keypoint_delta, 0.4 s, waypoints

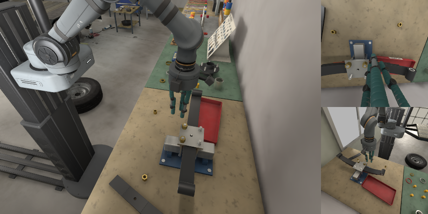R 81 475 492, -1 100 1, -52 -1 85, 30. Base. Camera 669, 1 68 73, 100 -2 0

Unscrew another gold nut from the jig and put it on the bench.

R523512459471499490529500505 B500500500
